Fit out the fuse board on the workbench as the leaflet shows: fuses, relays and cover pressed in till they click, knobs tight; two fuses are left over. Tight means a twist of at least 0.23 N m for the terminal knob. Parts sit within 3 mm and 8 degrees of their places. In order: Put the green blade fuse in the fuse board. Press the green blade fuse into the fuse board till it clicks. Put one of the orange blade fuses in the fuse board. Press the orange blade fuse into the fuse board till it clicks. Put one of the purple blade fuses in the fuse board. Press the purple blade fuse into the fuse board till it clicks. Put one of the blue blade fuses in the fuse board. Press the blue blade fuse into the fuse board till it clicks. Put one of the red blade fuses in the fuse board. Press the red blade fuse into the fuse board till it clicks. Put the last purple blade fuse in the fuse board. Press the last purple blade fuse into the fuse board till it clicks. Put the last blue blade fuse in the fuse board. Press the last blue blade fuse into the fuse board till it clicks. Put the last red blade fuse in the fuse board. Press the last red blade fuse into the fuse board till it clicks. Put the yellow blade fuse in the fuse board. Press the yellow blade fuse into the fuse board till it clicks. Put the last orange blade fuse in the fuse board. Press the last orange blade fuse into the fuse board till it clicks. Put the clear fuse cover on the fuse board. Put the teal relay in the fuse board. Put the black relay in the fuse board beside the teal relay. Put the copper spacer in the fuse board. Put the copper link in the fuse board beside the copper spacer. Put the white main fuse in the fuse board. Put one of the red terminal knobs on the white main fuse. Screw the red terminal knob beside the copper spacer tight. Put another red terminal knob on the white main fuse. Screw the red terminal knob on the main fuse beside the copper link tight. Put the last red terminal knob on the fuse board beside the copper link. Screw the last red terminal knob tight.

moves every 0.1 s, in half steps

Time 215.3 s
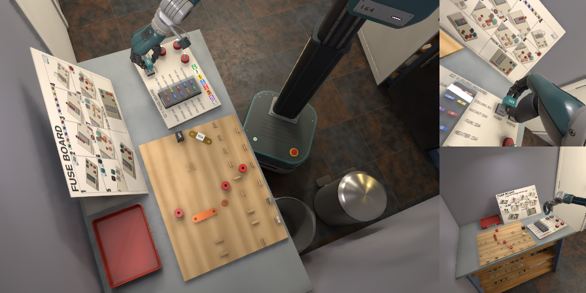C571 R461735401495600497411494456016t514530624i524561626m506561625r490542556l478542551e538686478

R467512575
R477522554500498500500
R489534533
R497536514
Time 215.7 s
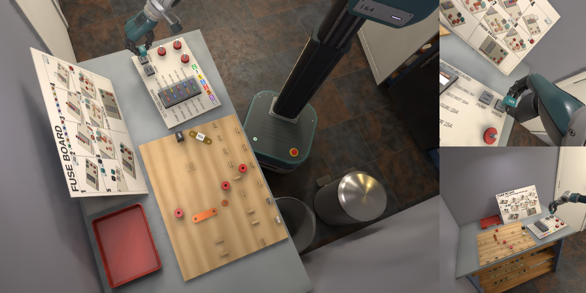C571 R455739414495600497411494455016t514530624i524561626m506561625r490542556l478542551e540683482

R502528501
R502514497
hold
hold
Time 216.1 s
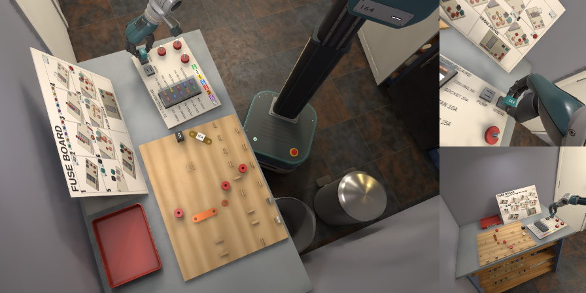C571 R455743414494600497411494455016t514530624i524561626m506561625r490542556l478542551e541684482

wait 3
R502498497
hold
R502498497
hold
hold
R500500496
R497502494
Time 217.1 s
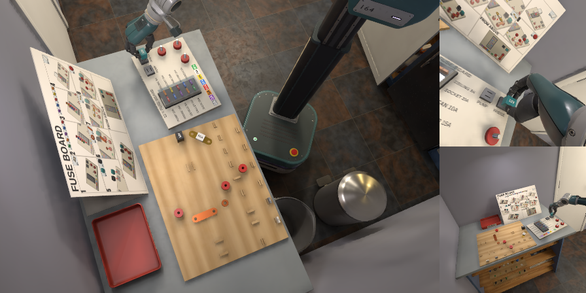C571 R454743414494600497411494455016t514530624i524561626m506561625r490542556l478542551e540685481

R497502494
hold
Rt505532486i496481492m500484493r500501499
hold
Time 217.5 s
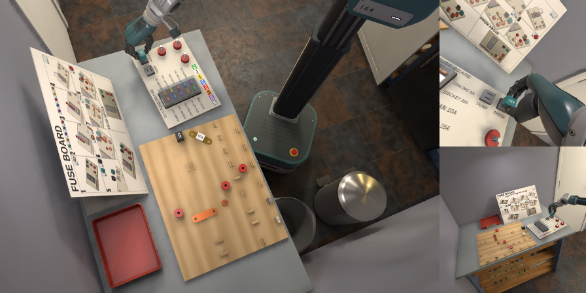C571 R454744413495600497411494455016t515530624i524561625m506561625r490542556l478542551e540685481

hold
R503502499
R503506499
R503508499
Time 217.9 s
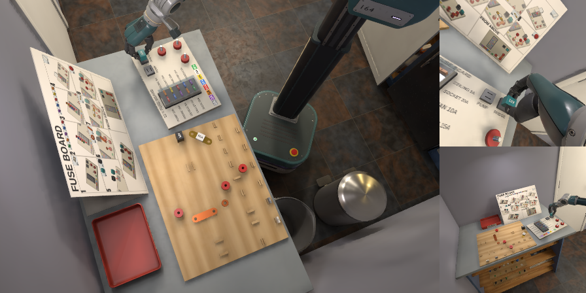C571 R454744413495600497411494455016t515530624i523561625m507561625r490543556l478542551e540685481

R503508499
R501510498
R501514498
R501522498
